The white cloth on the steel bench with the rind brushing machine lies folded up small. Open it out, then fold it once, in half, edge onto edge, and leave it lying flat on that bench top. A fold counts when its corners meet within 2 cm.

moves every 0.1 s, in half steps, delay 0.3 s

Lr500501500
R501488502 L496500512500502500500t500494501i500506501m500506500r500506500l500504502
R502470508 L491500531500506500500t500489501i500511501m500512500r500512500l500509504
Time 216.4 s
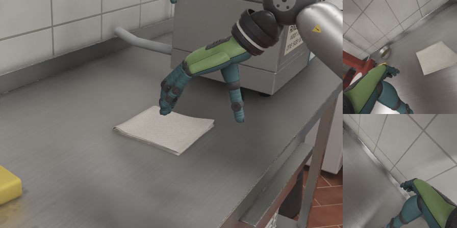C524 R492555554500600499404500526096t515488623i521606624m504606625r487607622l472604602e577523606 L519574430500600500597500474096t515512623i521394624m504394625r487393622l472396602e608568389

R504444514 L483502557500510500500t500488501i500512501m500512500r500512500
R506424517 L474506581500514500500t500487500i500512500m500512500r500512500
R506408522 L468512594500520500500t500488500i500511500m500512500r500512500l501505503
R507402524 L468520599500522500500t500488500i500510500m500512500r500512500l501510503
R507400524 L469528600501524502500t500488500i500511500m500512500r500512500l500512502
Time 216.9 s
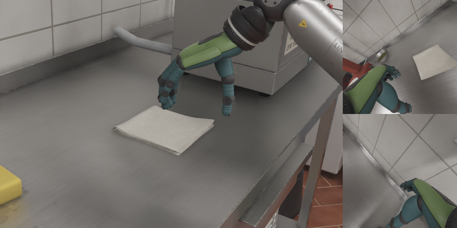C524 R492547556500600499403500526096t515488623i521606624m504606625r487607622l472604602e578519607 L517575439500600499595499469079t515500624i521407626m504406625r488406622l472404606e603567389

R506408522e503456498 L470536598501524502500t500496500i500502500m500501500r500505500l500510501
R504422519 L471548592503528501500t501484498i500508499m500503499r500504500l500508500
R504442514 L475560585500530500500t500499500i500504500m500504500r500502500l500503500
R502468508 L479568566500530500500t500499500i500502500m500502500l500503500e482532548
R501488502 L487572548501530502500t501488498i500508499m500506500r500501500
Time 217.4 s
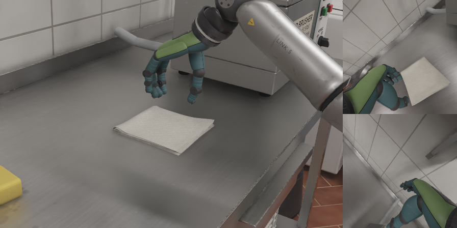C524 R494521562500600499403500526096t515488623i521606624m504606625r487607622l472604602e579506608 L508582465501600499586499449049t515484624i521421626m504420625r488422622l472418609e586569398

L493564527501526502500t500501500i500501500m500501500
L497546511501516502500i500499500m500501500
L498528501502508499500t499508501
L500522500i500498500
L500518500500500500500
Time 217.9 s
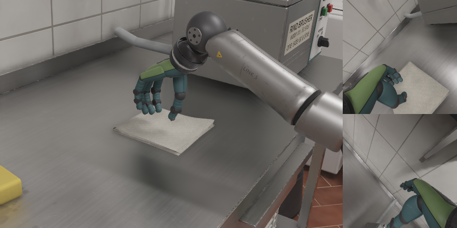C524 R495515563500600499403500526096t515488623i521606624m504606625r487607622l472604602e579502608 L504600478500600499570499429034t516476624i521428625m504425625r488424622l472422609e581576409

L502518499
L500518500
L500518500
L502518499
L502518499
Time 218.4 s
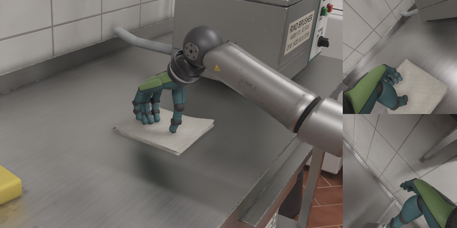C524 R495515563500600499403500526096t515488623i521606624m504606625r487607622l472604602e579502608 L504605478501600500569499427041t515481624i521425625m504425625r488424622l472422609e583577409

Lm500498501
Li500498501
hold
hold
Lt500498500m500497501
R496502500 Li500497500
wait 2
L502516499i500497501
L502510499i500497501m500496502
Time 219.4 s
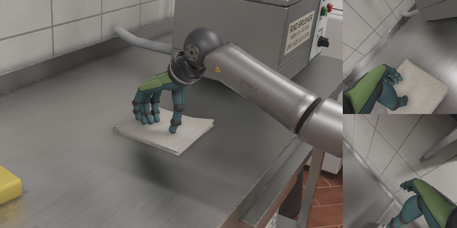C524 R495515563500600499403500526096t515488623i521606624m504606625r487607622l472604602e579502608 L504605478500600500569500427041t515482624i521426625m504426625r488424622l472422609e583577409

L502502496
L507502484499498498500
L513502471500494500500
L520504453500490500500t500501500m499499500
L523504442499488498500m499500500
L527504440499488498500i500501499m500501499
L527504437499488498500i500502499
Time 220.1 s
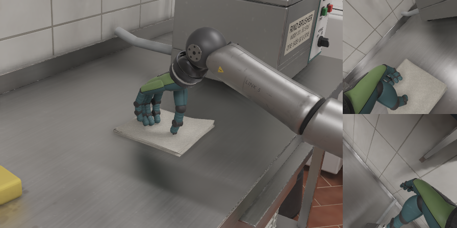C524 R494515563500600499403500526096t515488623i521606624m504606625r487607622l472604602e579502608 L505605476500600500570500428043t515480624i521423626m504422626r488424622l472422609e585576407

L527504437499488498500m500502500
L525502441499488498500m500501500r500502500l500502500
L521502450499490498500t500495500i500502500m500501500r500505500l500504500
L517500462499494498500t501492499i500504500m500502499l500504500
L508488479499496498500l500503500
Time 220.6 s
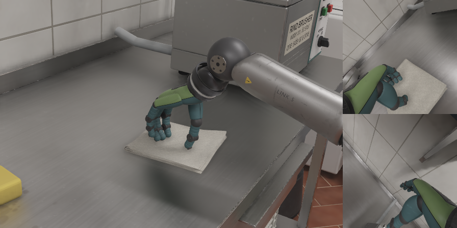C524 R494515563500600499403500526096t515488623i521606624m504606625r487607622l472604602e579502608 L512605460500600500577500436042t515481624i521424625m504423625r488424622l472422609e597572395

L504474491500496500500t500497500m500502500r500502500l500503500e502496496
L502470499500488500500t499507501i500498501m500499501r500496500l500496500e499502503
L503476501500480500500
L505478504500472500500i500498500m500499500r500496500
L509480506500468500500
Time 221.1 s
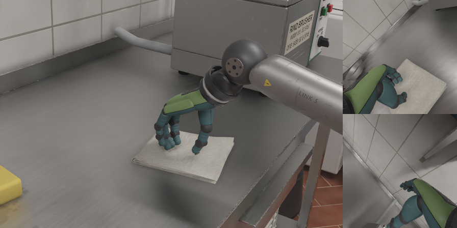C524 R494515563500600499403500526096t515488623i521606624m504606625r487607622l472604602e579502608 L515602452500600500581499441032t516474623i521428625m504426625r488429622l472427609e602568390

L513480506500466500500
L517482509499466498500
L521484511499466498500
L523486514499466498500
L526488517500466500500
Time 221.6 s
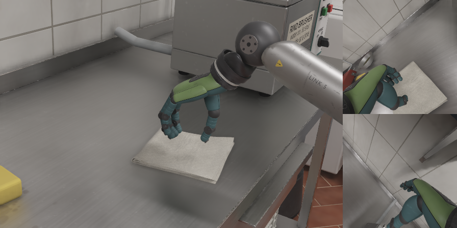C524 R494515563500600499403500526096t515488623i521606624m504606625r487607622l472604602e579502608 L517596453500600500593500463041t515481624i521425625m504425625r488425622l472423609e603571393

L529488517500466500500
L534490517499468498500
L536492520499468498500
L534494522500470500500
L529496517500474500500
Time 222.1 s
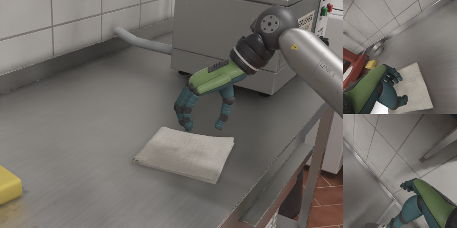C524 R494515563500600499403500526096t515488623i521606624m504606625r487607622l472604602e579502608 L524593457500600500600500495041t515481624i521425625m504425625r488425622l472423609e603578399

L517500509499484498500
L507500503
hold
hold
L502516508
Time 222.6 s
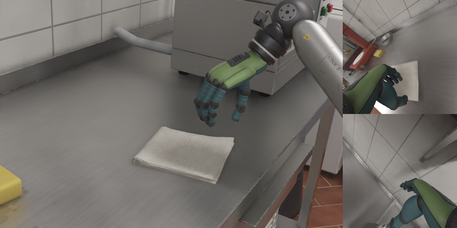C524 R494515563500600499403500526096t515488623i521606624m504606625r487607622l472604602e579502608 L532591461500600500598500520041t515481624i521425625m504425625r488425622l472423609e602584407

L506534513
L507546515
L506548513
L504538507
L501524502
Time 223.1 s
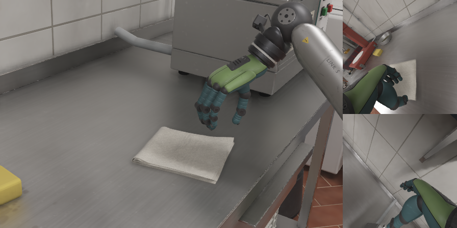C524 R494515563500600499403500526096t515488623i521606624m504606625r487607622l472604602e579502608 L532595463501600500598499520041t515481624i521425625m504425625r488425622l472423609e604585407

L500518500
L500514500
L500508500
hold
hold
